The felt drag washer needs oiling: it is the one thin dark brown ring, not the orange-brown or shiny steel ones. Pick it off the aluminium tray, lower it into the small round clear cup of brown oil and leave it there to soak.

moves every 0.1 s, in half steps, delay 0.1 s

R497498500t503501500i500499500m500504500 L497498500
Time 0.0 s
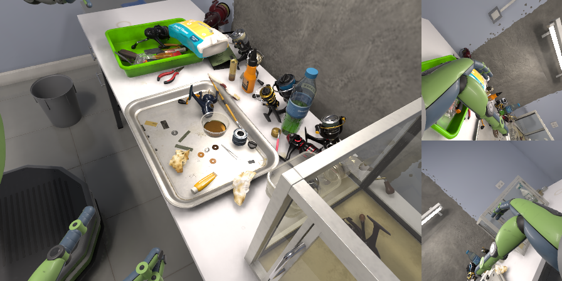C549 R472587283556499583580475445118t515472641i523610644m506611644e383516276 L423591469582502443443498418118t515527641i523390644m506390644e322510459

Rt501505502i500491501
Rt498504501
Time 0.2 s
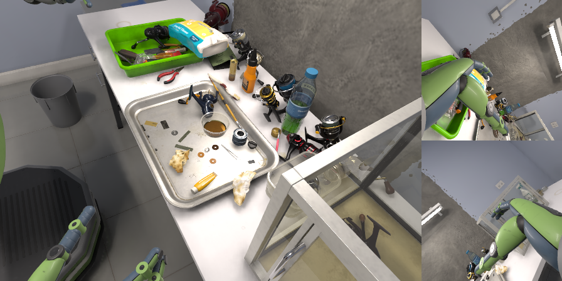C549 R472588283556499583580475445118t517475642i523605644m506614644e383516276 L423591469582502443443498418118t515527641i523390644m506390644e322510459

Rt494504501i500492500
Rt494508502i500495499m500501500
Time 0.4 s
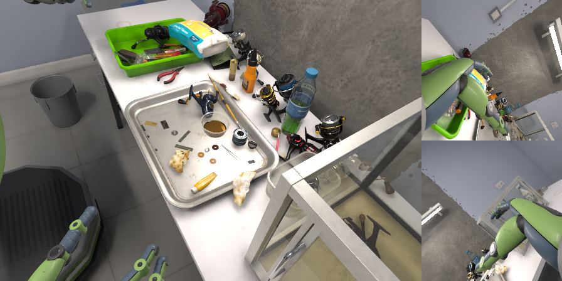C549 R472588283556499583580475445116t514477642i523601645m506614644e383516276 L423591469582502443443498418118t515527641i523390644m506390644e322510459

Rt497509503i500495499
hold
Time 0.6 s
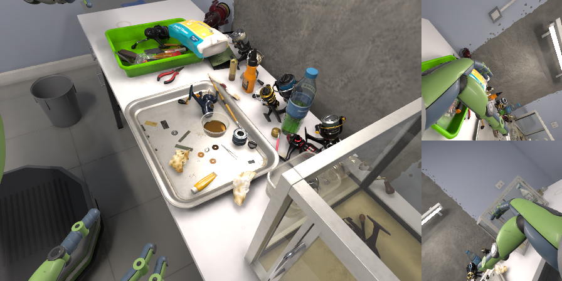C549 R472588283556499583580475445109t510483644i523597644m506615644e383516276 L423591469582502443443498418118t515527641i523390644m506390644e322510459

Rt500507502i500499500
Rt501510502
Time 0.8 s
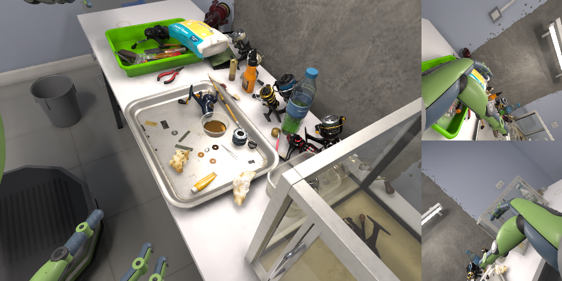C549 R472588283556499583580475445104t511487645i523596644m506615644e383516276 L423591469582502443443498418118t515527641i523390644m506390644e322510459

Rt501510502
Rt501509502
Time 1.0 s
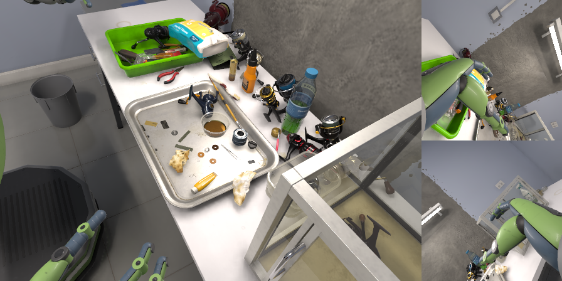C549 R472588283556499583580475445097t511494647i523597644m506615644e383516276 L423591469582502443443498418118t515527641i523390644m506390644e322510459

Rt501507502
Rt501508502
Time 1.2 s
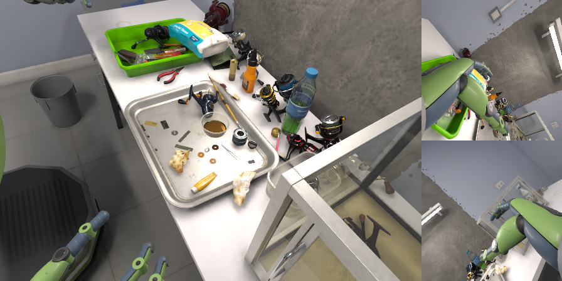C549 R472588283556499583580475445093t512498648i523597644m506615644e383516276 L423591469582502443443498418118t515527641i523390644m506390644e322510459

Rt501510502
Rt502511501
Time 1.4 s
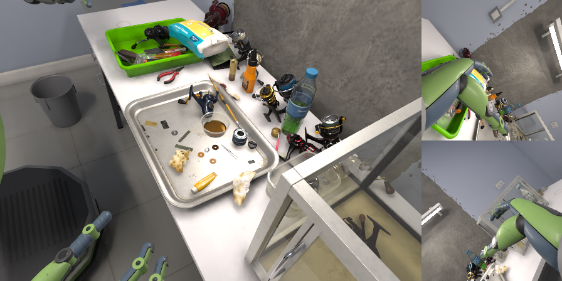C549 R472588283556499583580475445087t513503649i523597644m506615644e383516276 L423591469582502443443498418118t515527641i523390644m506390644e322510459

Rt502513501
Rt502516501
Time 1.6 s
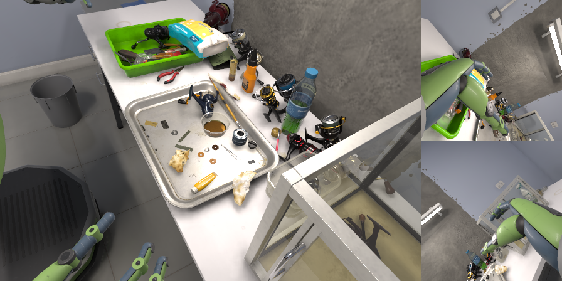C549 R472588283556499583580475445080t514511650i523597644m506615644e383516276 L423591469582502443443498418118t515527641i523390644m506390644e322510459

R494496501t503519500
Rt502514500
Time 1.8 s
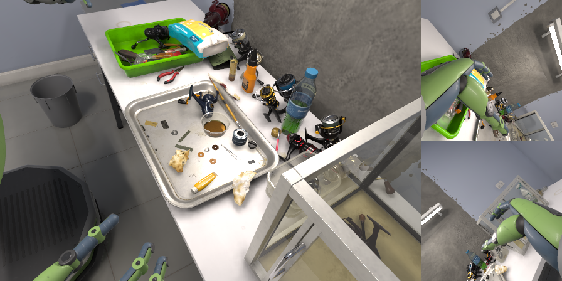C549 R472587283556499583580475445066t516525650i523597644m506615644e383516276 L423591469582502443443498418118t515527641i523390644m506390644e322510459

Rt502512499
R497496500t502512498
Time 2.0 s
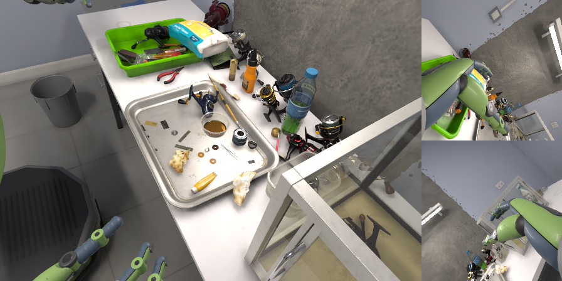C549 R472587283556499583580475445060t517530650i523597644m506615644e383516276 L423591469582502443443498418118t515527641i523390644m506390644e322510459

Rt502511498
Rt502514497
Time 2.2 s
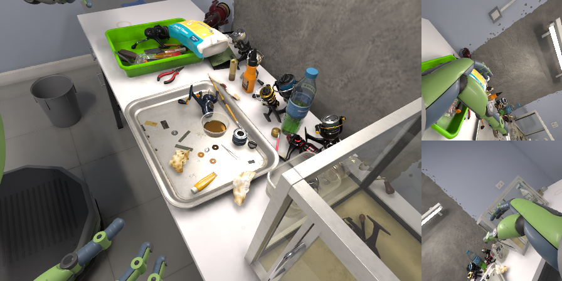C549 R472587283556499583580475445053t518538649i523597644m506615644e383516276 L423591469582502443443498418118t515527641i523390644m506390644e322510459

R499498504t502516497
R500500516495496503500t502517496
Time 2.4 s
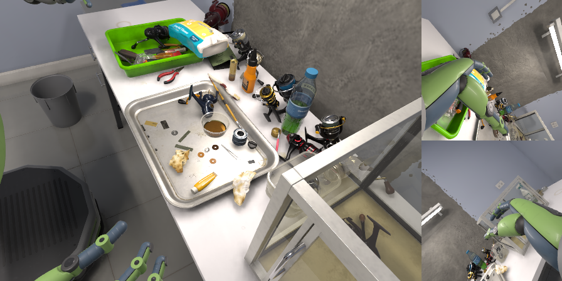C549 R472587283556499583580475445044t519547647i523597644m506615644e383516276 L423591469582502443443498418118t515527641i523390644m506390644e322510459

R504502532488490508500t502516496
R509506552480482512500t502513495
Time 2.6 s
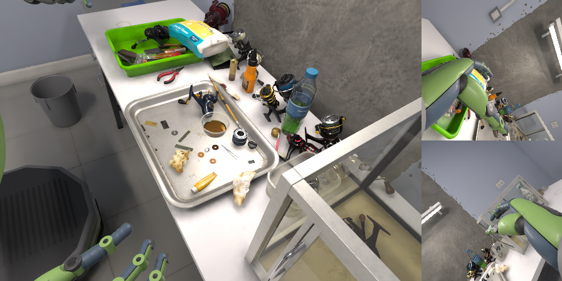C549 R472588285554503584582475448033t520558644i523597644m506615644e382515277 L423591469582502443443498418118t515527641i523390644m506390644e322510459

R512508567474478515500t502511496
R516510575471476520500
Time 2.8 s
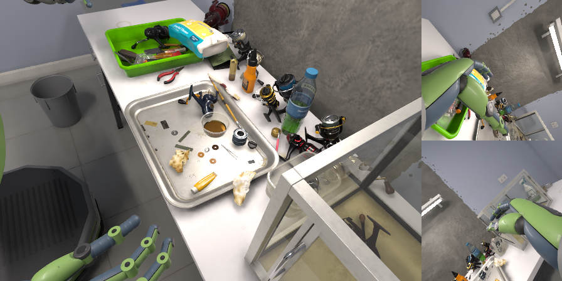C549 R473589291548511587586475456026t522565642i523597644m506615644e381514279 L423591469582502443443498418118t515527641i523390644m506390644e322510459

R516510581471476523500
R516512584471478525500
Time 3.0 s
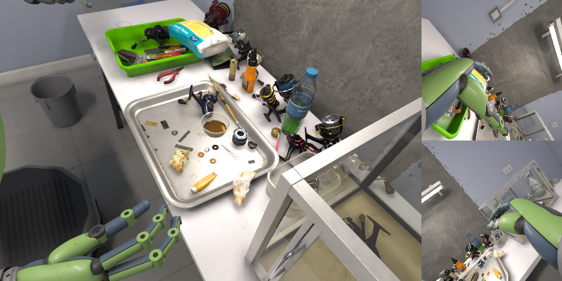C549 R474591299540523589591477465023t522568641i523597644m506615644e379512282 L423591469582502443443498418118t515527641i523390644m506390644e322510459

R515514585471480525500
R517516589471484525500
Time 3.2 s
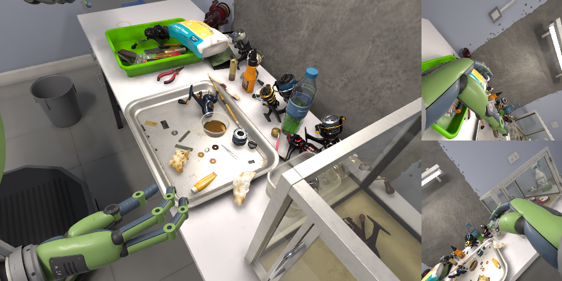C549 R475593307532533589595482473022t522568641i523597644m506615644e377510285 L423591469582502443443498418118t515527641i523390644m506390644e322510459

R518518591470486527500
R519520596469488529500
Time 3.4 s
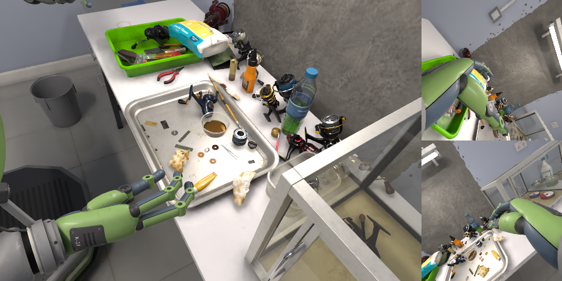C549 R477596315524544587597488479022t522569641i523597644m506615644e376509287 L423591469582502443443498418118t515527641i523390644m506390644e322510459

R519522599469492529500
R520526602467498527500
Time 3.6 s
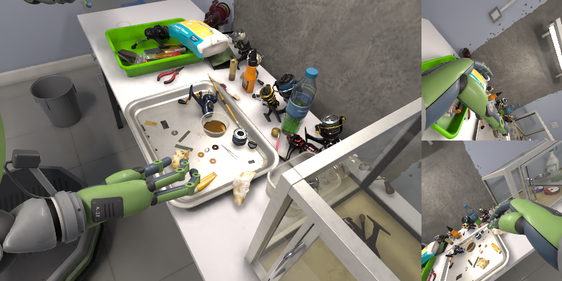C549 R478599326516556581599497483022t522569641i523597644m506615644e375508289 L423591469582502443443498418118t515527641i523390644m506390644e322510459

R520528605466502526500
R520530605464506522500
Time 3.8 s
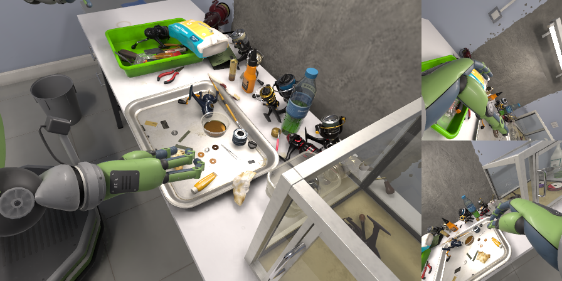C549 R480602333512563576599502483022t522569641i523597644m506615644e375508290 L423591469582502443443498418118t515527641i523390644m506390644e322510459

R518534603462510518500
R521534600461514512500
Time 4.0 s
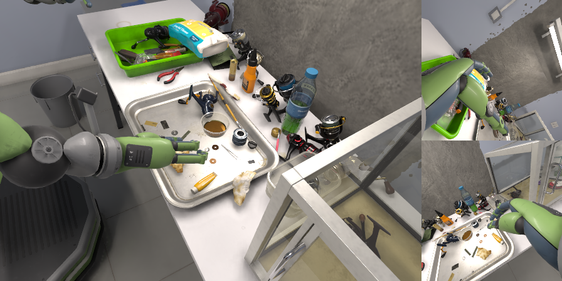C549 R482607344509575566598506479022t522569640i523597644m506615644e377508291 L423591469582502443443498418118t515527641i523390644m506390644e322510459

R518536598461516509500
R517538592461518507500
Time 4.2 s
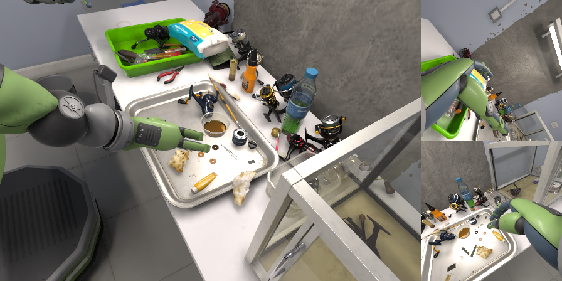C549 R483610351510580559597506475022t522569640i523596644m506615644e382509291 L423591469582502443443498418118t515527641i523390644m506390644e322510459

R515540585459518502500
R517542579459518500500
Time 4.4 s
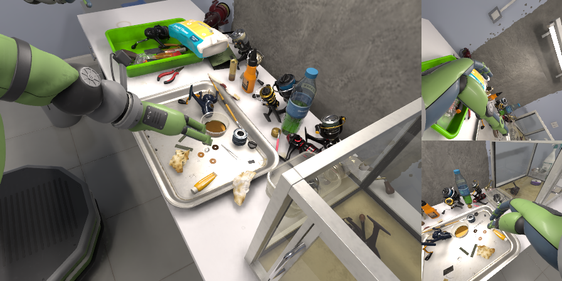C549 R485615360512589544595503468022t522569640i523596644m506615644e389512292 L423591469582502443443498418118t515527641i523390644m506390644e322510459

R517544574460518495500
R515548570458518494500
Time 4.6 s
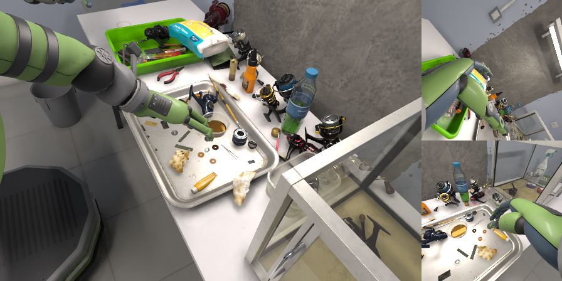C549 R487619364515592535593499464022t522569640i523596644m506615644e398515295 L423591469582502443443498418118t515527641i523390644m506390644e322510459

R515550564460516492500
R514554558458514491500
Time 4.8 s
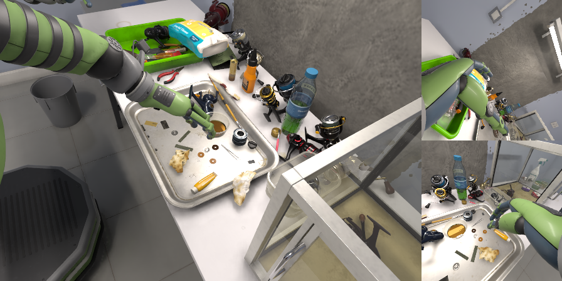C549 R488623370518596522591492459022t522569640i523596644m506615644e408520300 L423591469582502443443498418118t515527641i523390644m506390644e322510459

R515558551459512490500
R517560545459512490500
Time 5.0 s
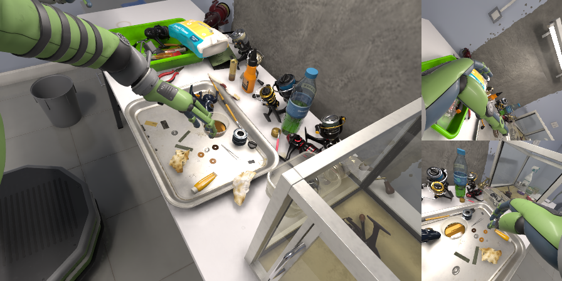C549 R490629374522597509589484457022t522569640i523596644m506615644e417526308 L423591469582502443443498418118t515527641i523390644m506390644e322510459

R516562537462510489500e581572590
R515560526468508492500e565566575
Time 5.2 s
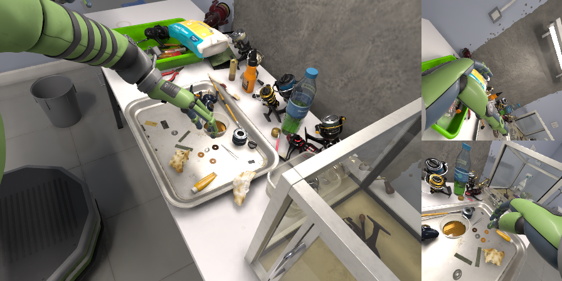C549 R492636378526596494586474457022t522569640i523596644m506615644e425532317 L423591469582502443443498418118t515527641i523390644m506390644e322510459

R513556513478504492500
R512546505488502495500
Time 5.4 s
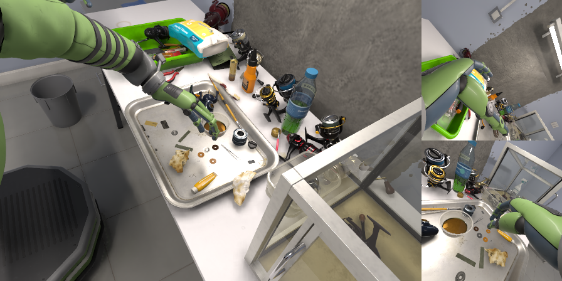C549 R493640378527596488585471457022t522569640i523596644m506615644e430537322 L423591469582502443443498418118t515527641i523390644m506390644e322510459

R508538499
R506522499
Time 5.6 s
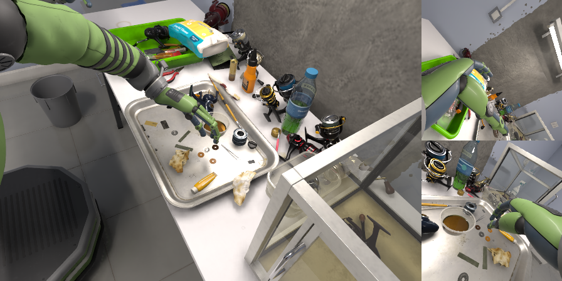C549 R494644378528595486585469458022t522569640i523596644m506615644e432540324 L423591469582502443443498418118t515527641i523390644m506390644e322510459

R501508498
hold
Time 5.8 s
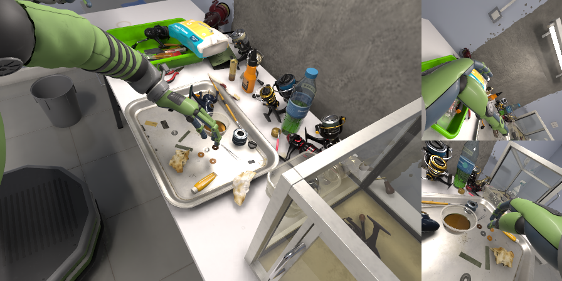C549 R495645378528595486585469458022t522569640i523596644m506615644e432541325 L423591469582502443443498418118t515527641i523390644m506390644e322510459

hold
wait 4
R514510501506500508500
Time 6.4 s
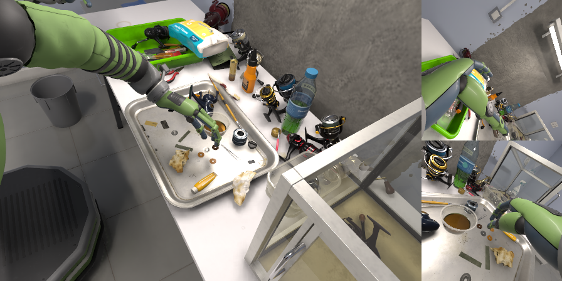C549 R495645378528595486585469458022t522569640i523596644m506615644e432541325 L423591469582502443443498418118t515527641i523390644m506390644e322510459

R529522506510500516500
R535536505513500519500
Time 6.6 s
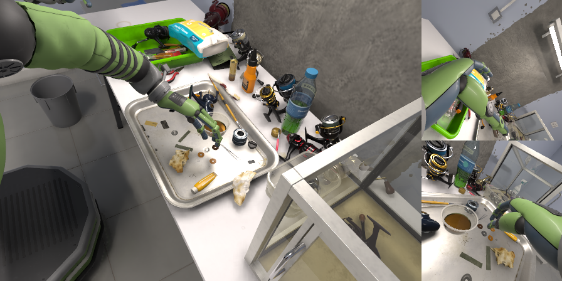C549 R497647379524597489586474457022t522569640i523596644m506615644e433542324 L423591469582502443443498418118t515527641i523390644m506390644e322510459

R529540506512498517500
R516532503508498512500
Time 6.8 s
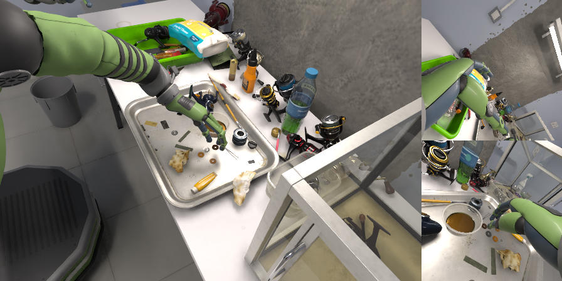C549 R499651380518598492588481456022t522569640i523596644m506615644e435545323 L423591469582502443443498418118t515527641i523390644m506390644e322510459

R507520501
R500510500
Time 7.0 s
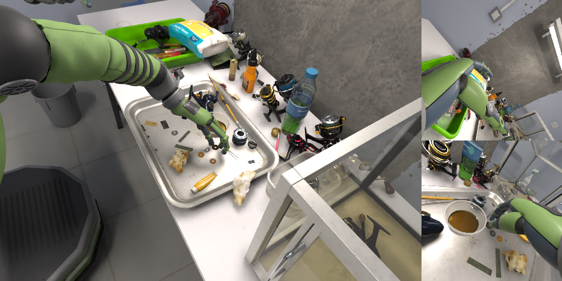C549 R500653380515599494588484456022t522569640i523596644m506615644e436546323 L423591469582502443443498418118t515527641i523390644m506390644e322510459

hold
R497502500
